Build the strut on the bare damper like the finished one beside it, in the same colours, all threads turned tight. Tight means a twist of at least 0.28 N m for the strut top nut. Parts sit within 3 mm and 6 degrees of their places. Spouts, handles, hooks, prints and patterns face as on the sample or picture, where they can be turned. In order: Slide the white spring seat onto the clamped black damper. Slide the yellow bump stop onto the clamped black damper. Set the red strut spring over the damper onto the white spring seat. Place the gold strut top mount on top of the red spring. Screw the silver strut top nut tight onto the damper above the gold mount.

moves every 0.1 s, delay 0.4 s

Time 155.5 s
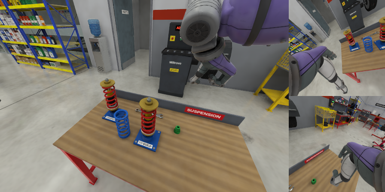C537 R555547331499596529600501501030t516516607i516578608m507543574r490540566e589490274 L394545292500600500501500400096t515512623i521394624m504394625r487393622e376543213 E500536

hold
hold
hold
hold
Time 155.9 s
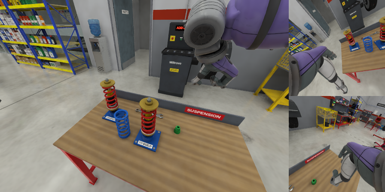C537 R556547331500595530600500501030t516516607i516578608m507543574r490540566e590490274 L394545292500600500501500400096t515512623i521394624m504394625r487393622e376543213 E500536

hold
hold
hold
hold
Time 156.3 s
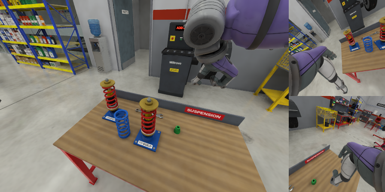C537 R556547331500595530600500501030t516516607i516578608m507543574r490540566e590490274 L394545292500600500501500400096t515512623i521394624m504394625r487393622e376543213 E500536

hold
hold
hold
hold
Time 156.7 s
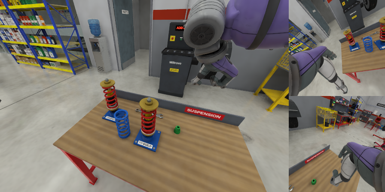C537 R556547331500595530600500501030t516516607i516578608m507543574r490540566e589490274 L394545292500600500501500400096t515512623i521394624m504394625r487393622e376543213 E500536

done
